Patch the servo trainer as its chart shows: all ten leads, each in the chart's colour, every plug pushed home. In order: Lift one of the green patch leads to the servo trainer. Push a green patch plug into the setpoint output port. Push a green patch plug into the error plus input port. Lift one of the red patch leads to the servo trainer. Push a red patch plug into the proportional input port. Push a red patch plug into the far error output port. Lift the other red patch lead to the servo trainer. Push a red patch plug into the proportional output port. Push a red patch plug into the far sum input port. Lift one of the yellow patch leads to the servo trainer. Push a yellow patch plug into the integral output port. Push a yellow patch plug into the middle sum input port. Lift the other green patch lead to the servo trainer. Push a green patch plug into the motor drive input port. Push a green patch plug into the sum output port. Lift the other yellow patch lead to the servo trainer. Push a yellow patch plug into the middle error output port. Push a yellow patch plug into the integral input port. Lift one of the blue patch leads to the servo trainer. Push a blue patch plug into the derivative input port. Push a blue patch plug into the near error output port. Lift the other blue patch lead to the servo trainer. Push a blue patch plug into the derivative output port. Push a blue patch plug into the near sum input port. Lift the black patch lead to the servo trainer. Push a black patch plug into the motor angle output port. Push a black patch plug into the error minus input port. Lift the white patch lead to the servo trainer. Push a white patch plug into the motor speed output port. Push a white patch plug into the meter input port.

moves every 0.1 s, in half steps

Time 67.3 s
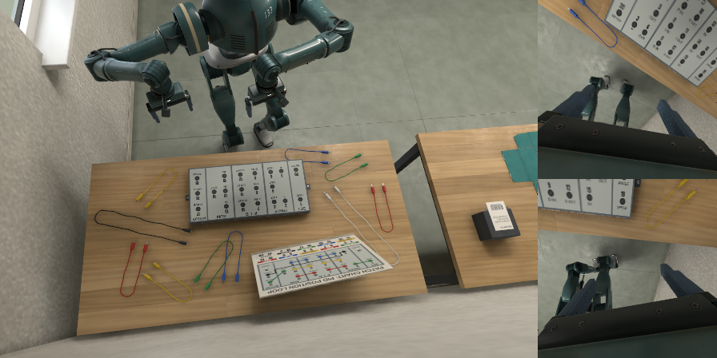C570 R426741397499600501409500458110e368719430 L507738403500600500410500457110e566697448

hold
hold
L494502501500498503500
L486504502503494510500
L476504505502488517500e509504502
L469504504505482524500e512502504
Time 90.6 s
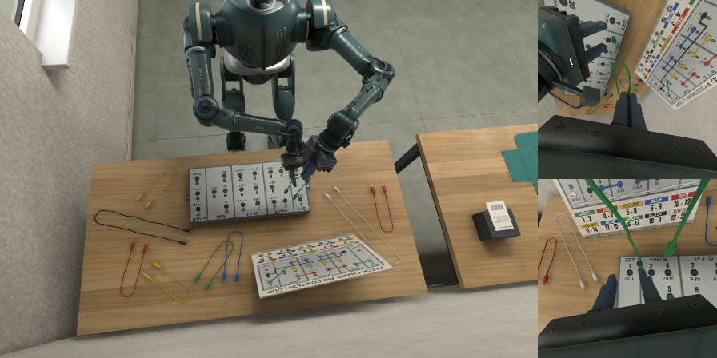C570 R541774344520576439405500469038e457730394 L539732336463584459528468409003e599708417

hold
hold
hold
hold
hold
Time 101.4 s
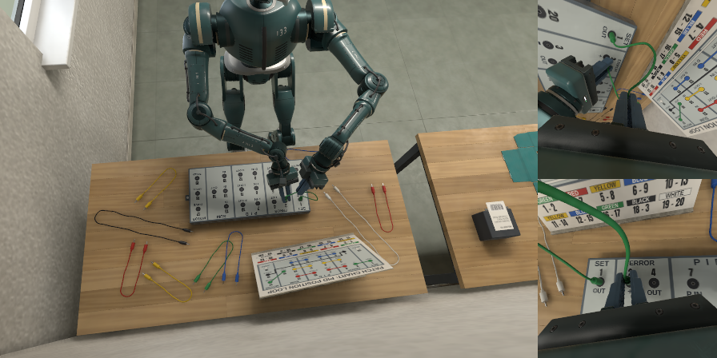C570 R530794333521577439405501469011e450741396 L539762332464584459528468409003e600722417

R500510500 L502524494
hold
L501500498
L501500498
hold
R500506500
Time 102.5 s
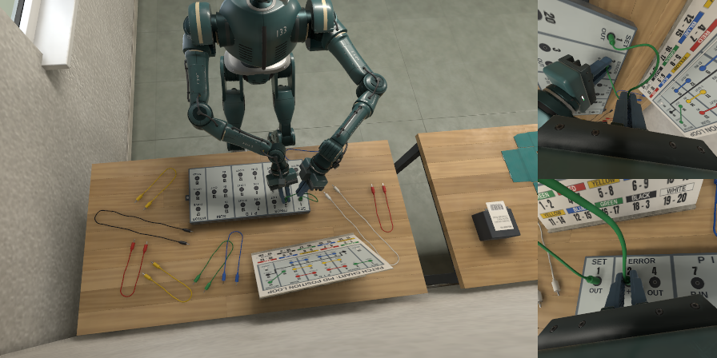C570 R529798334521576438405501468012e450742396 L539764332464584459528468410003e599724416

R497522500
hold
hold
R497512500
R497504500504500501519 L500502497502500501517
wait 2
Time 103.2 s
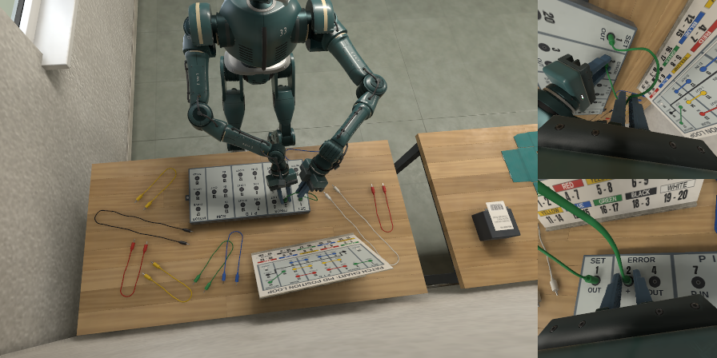C570 R529798334521577440405501468026e450742396 L539764331463584460528469409012e599724416

hold
R502496501 L502498501
R498488509 L505488506
R494476518500500500508 L513474512
R489460527 L520456520
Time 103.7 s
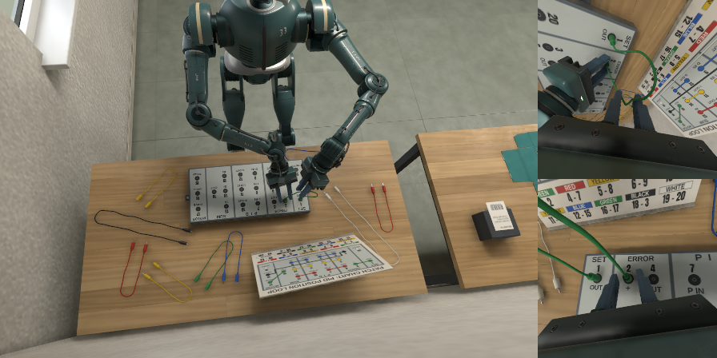C570 R529796335521577440405501468035e448741396 L540762333463584460529469409020e601723417

R487446533 L525446526498502499494
R490436530503498502500 L532450537496510492500
R492426521505496504500e483456490 L541458546495518484500e543470530
R496416512508494503500e490448490 L548470556492530477500
R498408506509492504500e499446492 L553480563490538470500
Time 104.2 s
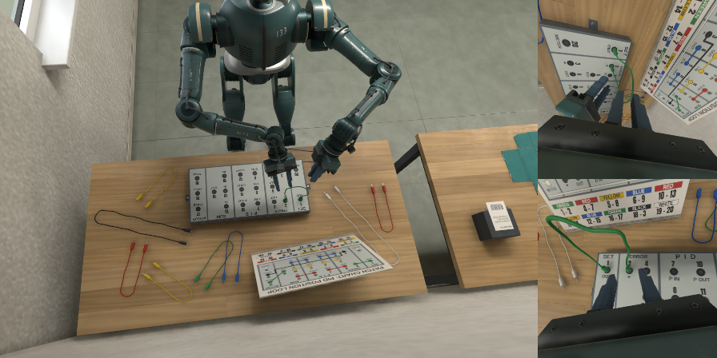C570 R526777342522579443406501466038e442732394 L550750344467586460513462408014e611716425

R502406504511490506500e502444494 L558486566489544464500
R500406503511490506500 L559490567489546464500
R500404503511492506500 L558492569492546464500
R502408501511492506500 L558496569494546465500
R502424501508492503500 L559498567495548466500
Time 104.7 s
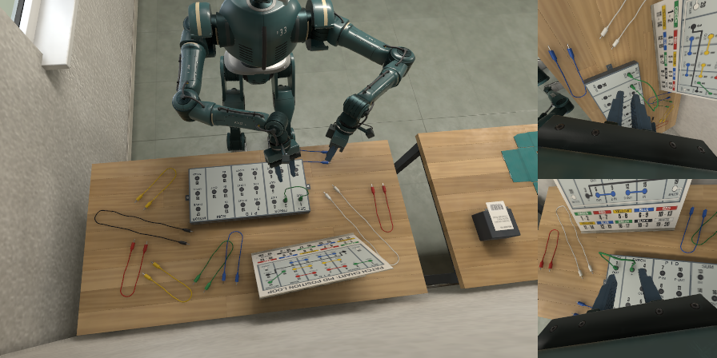C570 R526751343522585453409500458038e444718393 L565747362480591463462458418014e623713438

R500446503506494502500 L559500567495548466500
R500472500 L559500567498548466500
L559498567499548464500
L559496567501548466500
R500500500 L558496569501548468500
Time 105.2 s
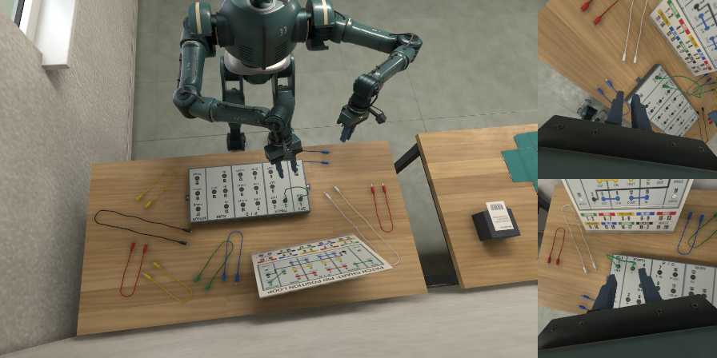C570 R527744343523587456410501455038e446714393 L579746379493594465423472442014e631713454

L558496569504548468500
L556494565506548469500
L547492553505540474500
L534494538503528482500
L517498520503514490500
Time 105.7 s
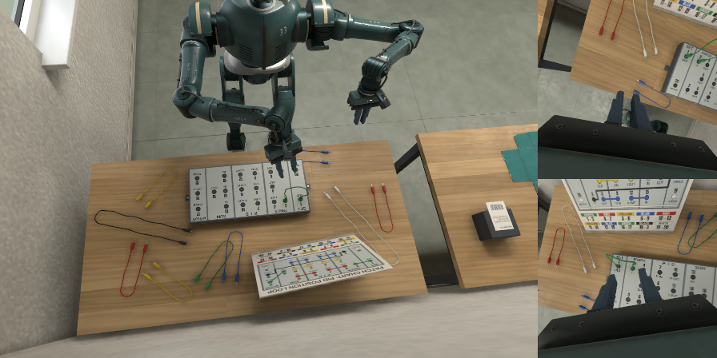C570 R527744343523587455410501456038e445714393 L593745395504595468403497478014e636714469

hold
hold
hold
B501500500
B508503500
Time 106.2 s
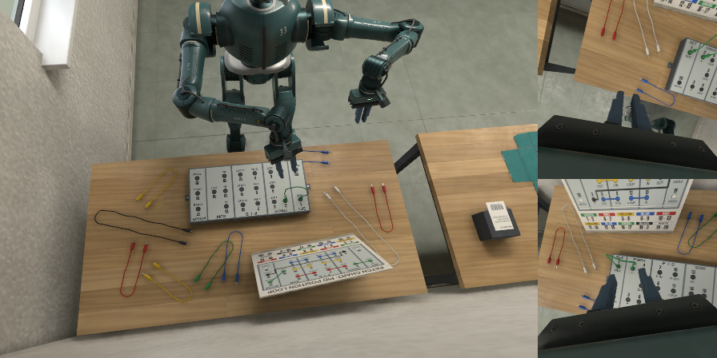C570 R527744343523587455410501456038e446714393 L594745397506595469402500482014e636714470

B522509500
B536515500
B546519499
B550520499
B548519499
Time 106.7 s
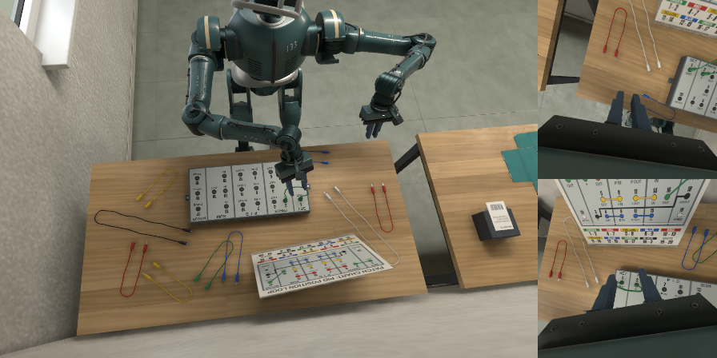C570 R535744328523587455410501456038e455714375 L603745381506595469402500482014e645714451

B539516500
B525511500
B511505500
hold
hold
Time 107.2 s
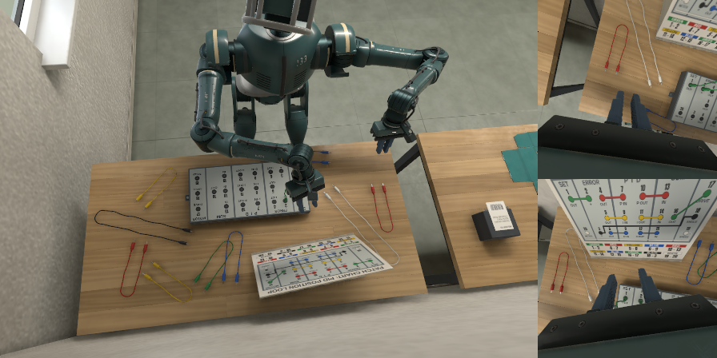C570 R542744313522587455410501456038e461714363 L610745367506595469402500482014e652714440

hold
hold
hold
hold
R483500512 L505514484
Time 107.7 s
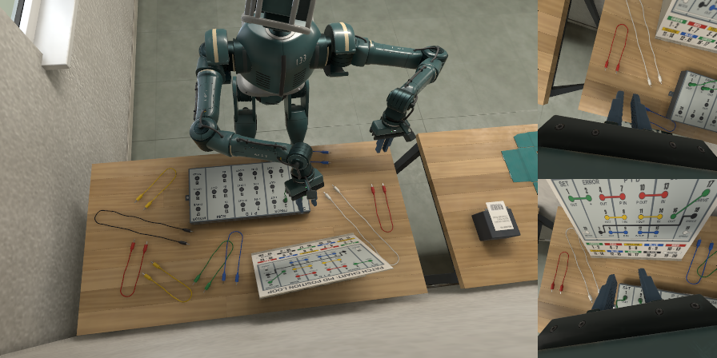C570 R542744314523587455410501456038e461714364 L610745367506595469402500482014e651714440

R464500525 L513530462
R439500537 L517548440
R425500549 L524560425
R419502554 L526568419
R418502556 L527568418
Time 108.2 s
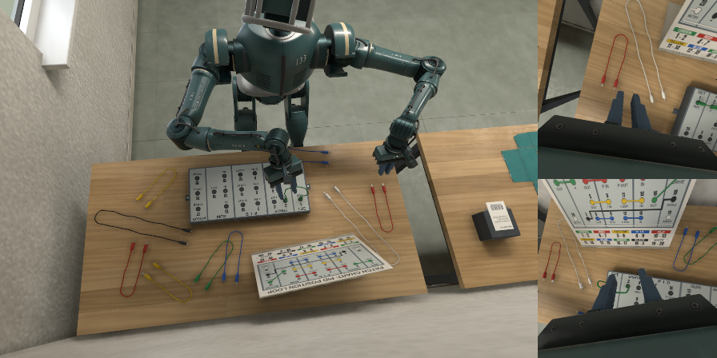C570 R526744325523586455410501456038e443716366 L615758351506595470402500482014e650717431

R416502554e414500528 L527568418
R416502554 L527568418
R418500556 L526568416e475516444
R422500554500500503500 L526566416e470514440
R435502543 L527566415500502500500
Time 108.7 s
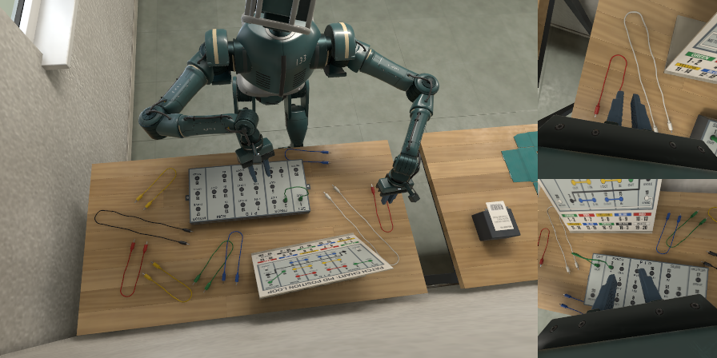C570 R503744341522586454410500456038e421717375 L624778327506595470402500482014e643722416

R451502531 L527566418
R475500516 L524566425
L520568437
L514568455497500500500
L509566472
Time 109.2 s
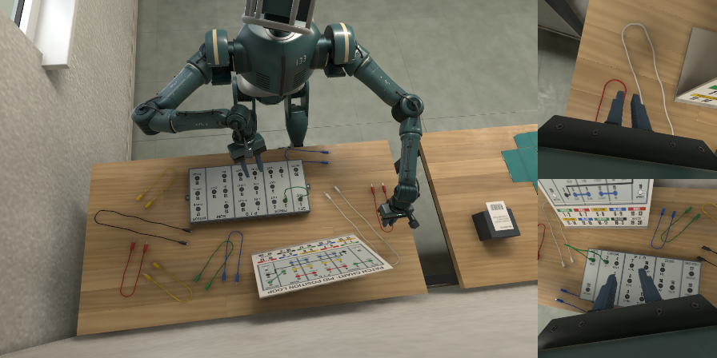C570 R498744344522587455410500456038e415718379 L629797311505595470402500482014e632730401

L502554487
L499536494
L498518499
L498506499
L500500500
hold
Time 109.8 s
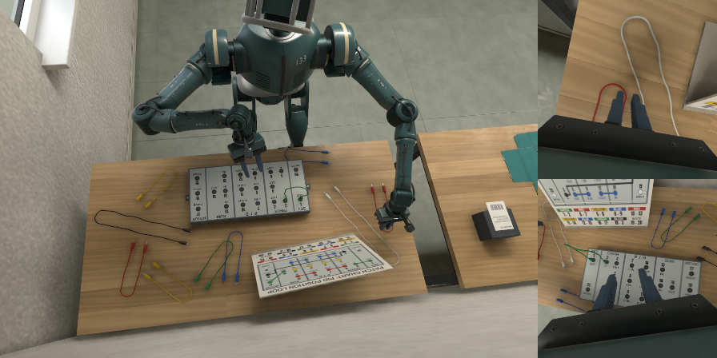C570 R498744344522587455410500456038e415718379 L629803310506595469402500482014e629735399

hold
L500504500
L500508500500498500500
L497512500
L499512502
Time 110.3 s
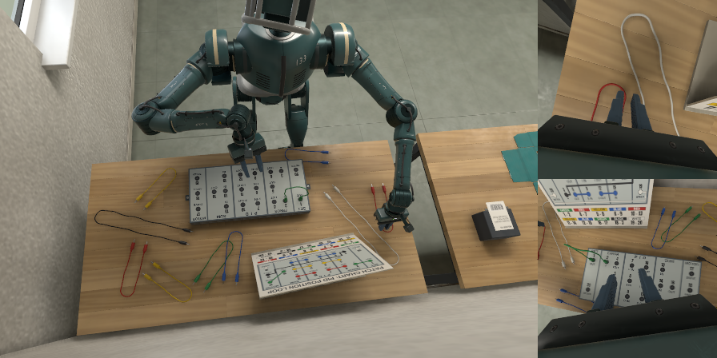C570 R498744344522587455410500456038e415718379 L629805310506595469402500482014e628736399

L500512500
L500510500499498502500
L498510499
L500510500
L500508500
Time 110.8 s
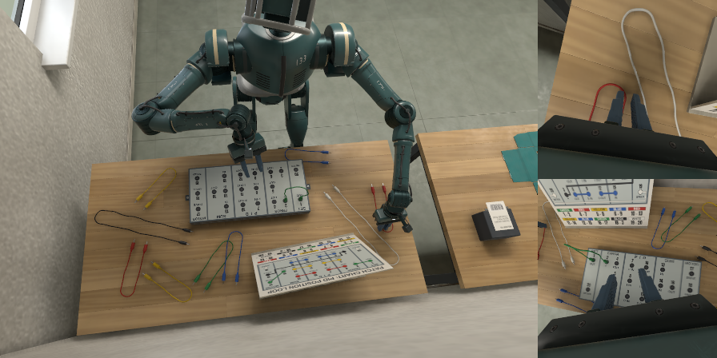C570 R498744344522587455410500456038e415718379 L629808310506595469402499481014e628737399

L500508500
L500510500
L500510500
L500510500
L500512500
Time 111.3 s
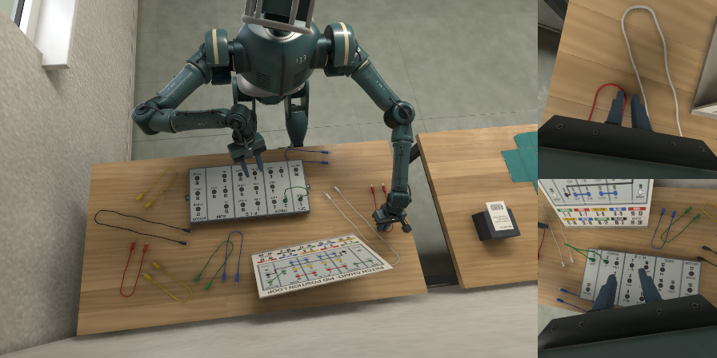C570 R498744344522587455410500456038e415718379 L629809310506595469402499480014e627738399

L500500500
hold
hold
hold
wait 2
L499500502500500500492
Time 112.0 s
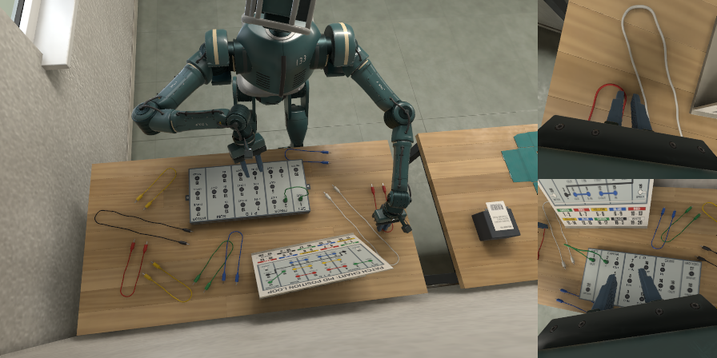C570 R498744344522587455410500456038e415718379 L629809310506595469402499481014e627738399

hold
hold
hold
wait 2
L499492502500502500500
L496482502501506498500
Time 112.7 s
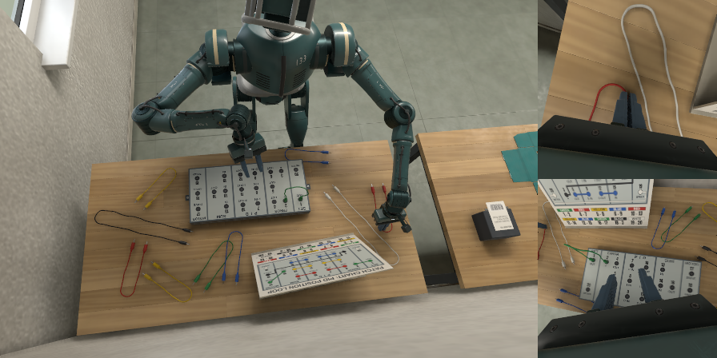C570 R498744344522587455410500456038e415718379 L629809310505595469402499481003e628738399

L494468501503508500500
L492460501503510500500
L489448502504512501500
L486438502504516501500
L483426502504518501500
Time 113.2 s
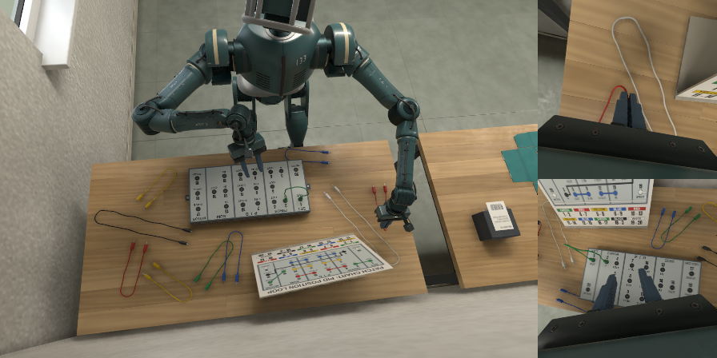C570 R498744344522587455410500456038e415718379 L627799310503596471401500490003e630733400

L482418504507520500500
L478412509509522502500e502456494
L470406513508524503500
L466406519506526502500
L459412524506526502500
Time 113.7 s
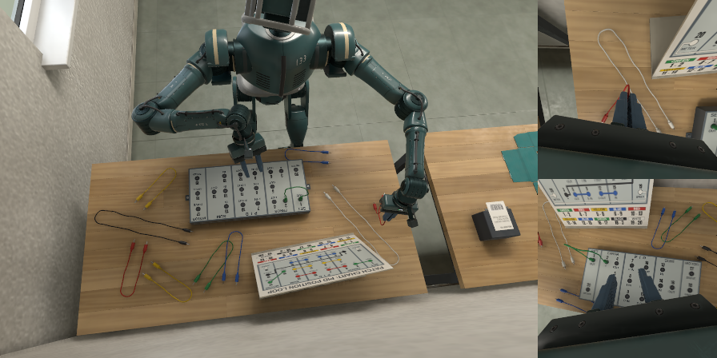C570 R498744344522587455410500456038e415718379 L620775313496597477401499510003e631722400

L453418529508526503500
L449424534508526503500
L444430541506526502500
L438434549505528504500
L432440554506528505500e506472509
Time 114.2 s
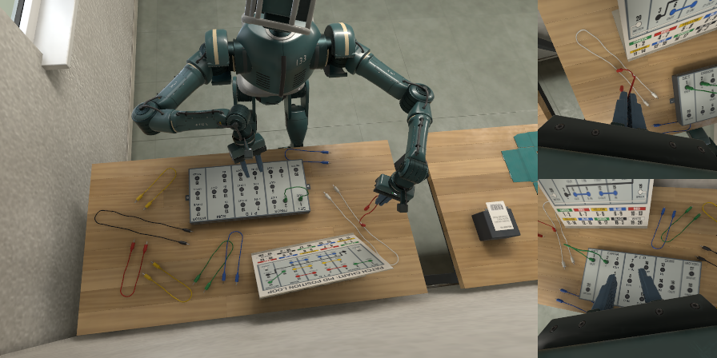C570 R498744344522587455410500456038e415718379 L605753324489598484407495537003e633715402

L428446556506526505500
L424450561504526505500
L425450563504526505500
L423450562505526506500
L418452558504526508500
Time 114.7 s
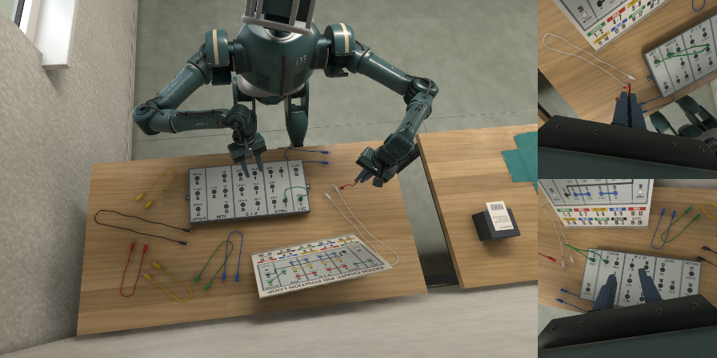C570 R498744344522587455410500456038e415718379 L585738340482598491420490559003e633710403

L417458553504526508500
L417462547502526507500
L410468540501526508500e472484474
L407472533503526510500e466484469
L405476526503526510500e458482466
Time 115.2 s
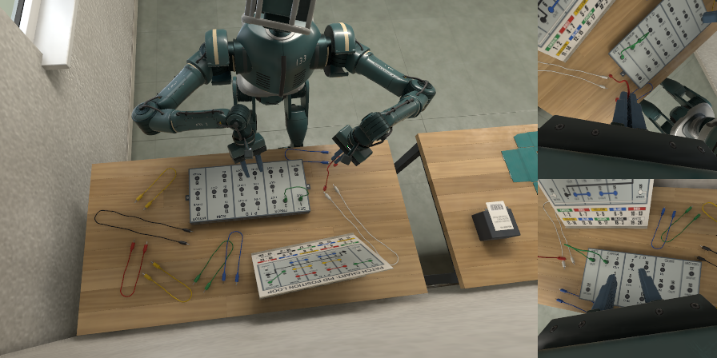C570 R498744344522587455410500456038e415718379 L561729352474596498437484576003e627706397

L403482519501526508500
L400488510498526509500
L396492502499526512500
L399500491500526510500
L400504480500526510500
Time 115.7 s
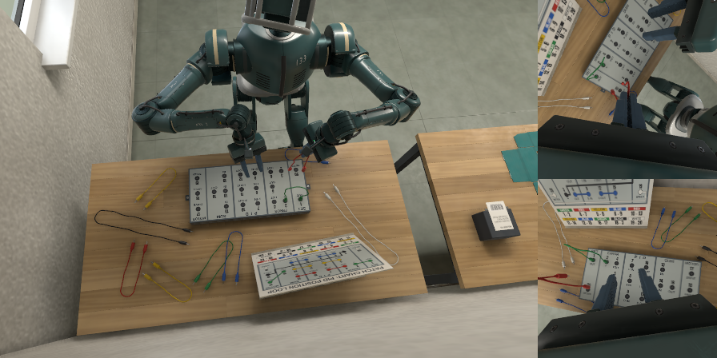C570 R498744344522587455410500456038e415718379 L535726353466594506459480589003e611705386

L406508469497524510500
R500504500500502500500 L416510462497524510500e428504473
R502522501496510499500 L426510459497522510500e428500479
R504546501491518498500 L436510459497520510500
R506574502485530496500 L449510461497518510500
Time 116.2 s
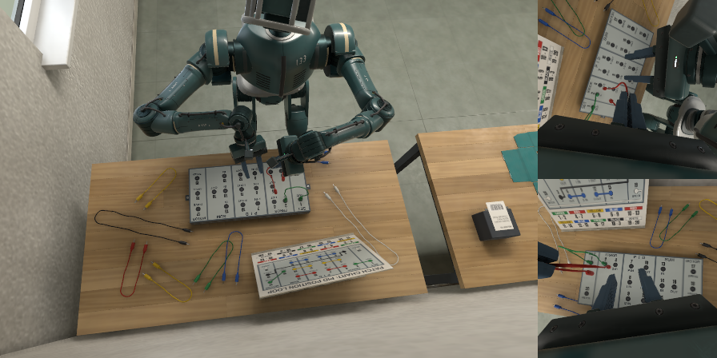C570 R498749344519585451407499462038e416720378 L513728344460591512481478596003e590706379

R507592500482538494500 L459510461497514508500
R508594496482534494500 L472510461496512505500
R506582489485526494500 L479508464496510505500
R506560485491516496500e515534496 L487506470498506506500
R505538484e508516499 L491504478499504504500
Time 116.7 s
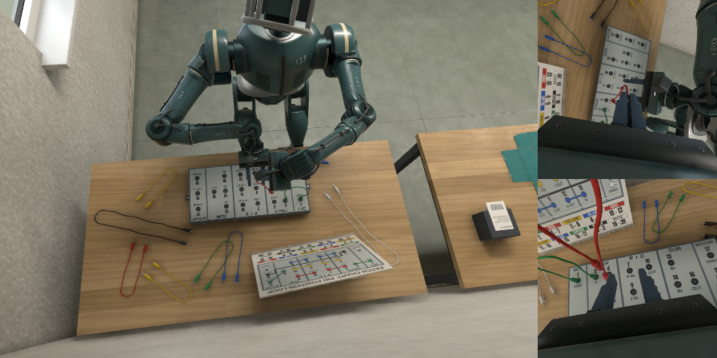C570 R500771342507577437401500488038e421733376 L505730334456589515493480598003e578707377

R503518490498502499500e503506500 L497502488
hold
L500500500
hold
hold
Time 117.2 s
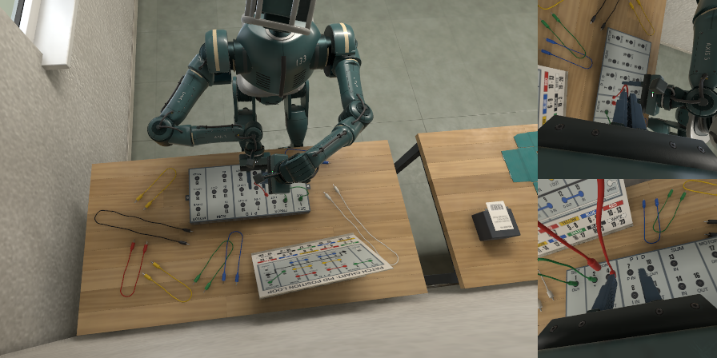C570 R500774340507577436401500489038e421734376 L504731333456588516494480598003e576707377

hold
hold
hold
hold
hold
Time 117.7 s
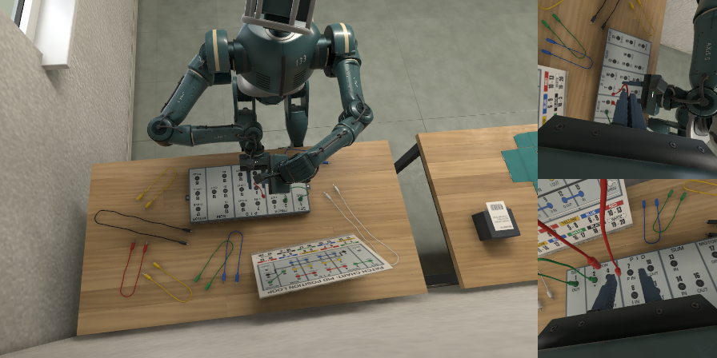C570 R500774340507577436401500489038e421734376 L504731333456588515494480598003e576707377

hold
hold
hold
hold
hold
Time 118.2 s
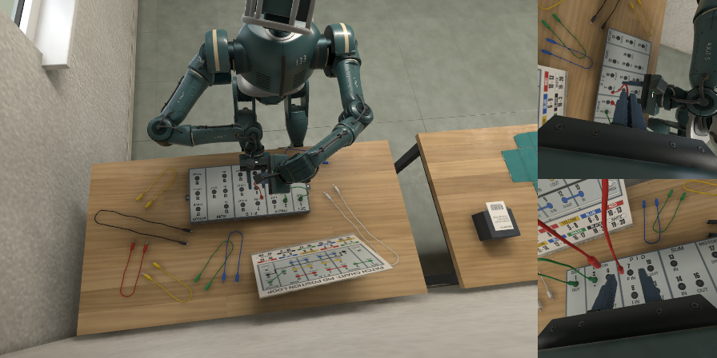C570 R500774340507577436401500489038e421734376 L505731333456588515494480598003e576707377

hold
hold
hold
hold
hold
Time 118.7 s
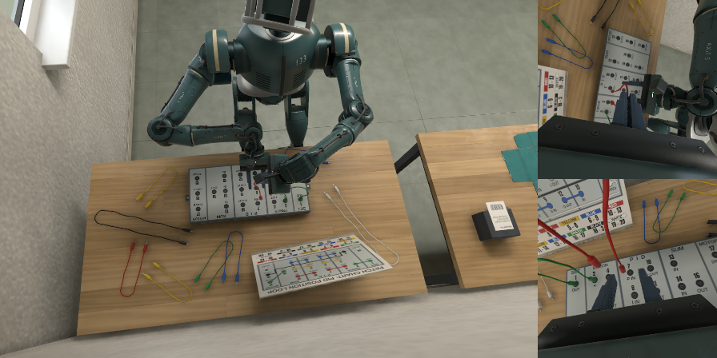C570 R500774340507577436401500489038e421734376 L505731333456588515494480598003e576707377

hold
hold
hold
hold
hold
R512516491500500500492
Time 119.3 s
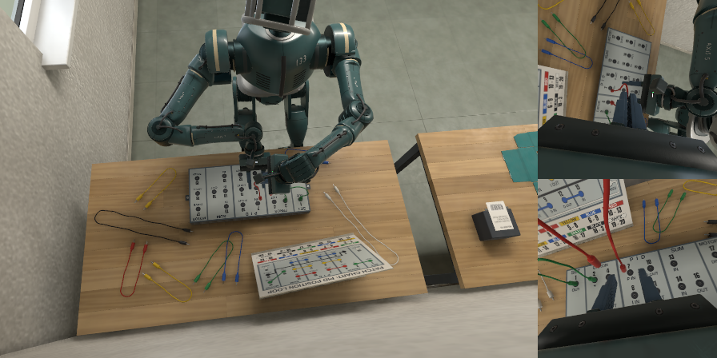C570 R500774340507577436401500489038e421734376 L505731333456588515494480598003e576707377

R522530481
R518536476
R509534472
R505534471
R504532475
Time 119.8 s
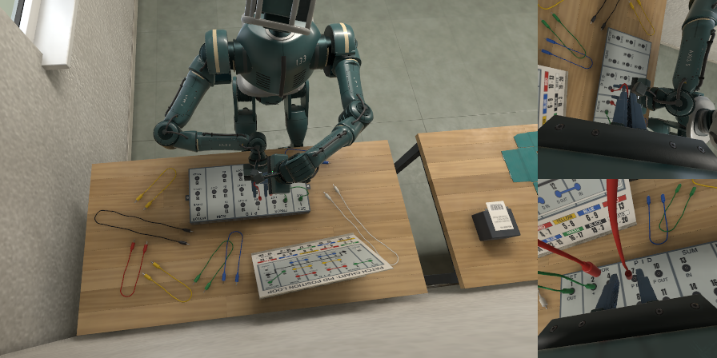C570 R504782334507577436401500489030e425738375 L504731333456588515494480598003e576707377

R501520486
hold
hold
R500500500500500500470
hold
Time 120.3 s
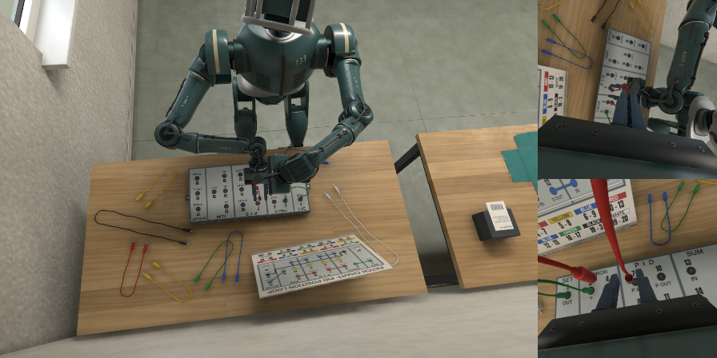C570 R504785332507577436401500489025e426739375 L504731333456588515494480598003e576707377

hold
hold
hold
hold
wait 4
R496512499497500500500 L498514499
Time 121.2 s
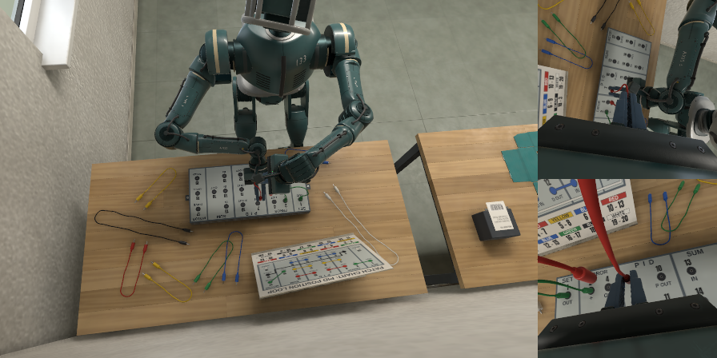C570 R504785332507576436401500489011e426739375 L504731333456588515494480598003e576707377

R491524498494500498500 L497528498
R490528497494500498500 L494534498
R490526497494500498500 L494534498
R494524498497500498500e492506507 L494534498
R498522499e498504503 L494534498
